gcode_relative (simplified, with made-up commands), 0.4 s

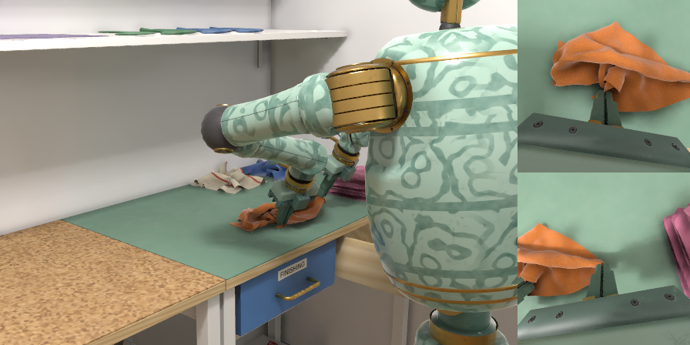R 551 -162 853, 50 8 -86, 19 -98 1, 2. L 516 14 820, 49 -6 -87, -11 -99 0, 2. Base. Camera -603 996 1312, 75 -61 -24, -63 -78 0

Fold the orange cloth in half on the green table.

T1 G91 G1 X-2.8 Y2.2 Z3.5 A0.0 B0.0 C-0.9 S0.0
T2 G91 G1 X-0.8 Y2.2 Z10.8 A0.4 B-0.1 C1.5 S0.0
